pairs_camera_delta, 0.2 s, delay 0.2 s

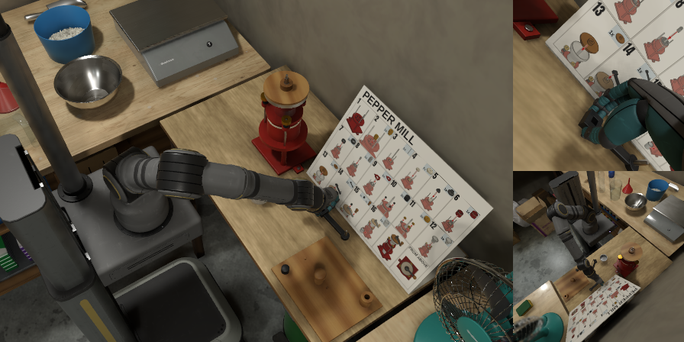R 174 102 1367, 0 58 81, 80 -49 34, 18, tips 13 24 104, 20 54 105, 6 54 105. Base. Camera 1183, 0 -58 -81

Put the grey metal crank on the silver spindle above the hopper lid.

position x=+0 y=-10 z=-13 rotation rx=-0.8 ry=-0.1 rz=+0.1 grip=-15 thumb thumb_x=+3 thumb_y=+28 thumb_z=-13 index index_x=-2 index_y=-17 index_z=-6 middle middle_x=-2 middle_y=-15 middle_z=-7 | base forward=+0 left=+0 turn_left=+0.0
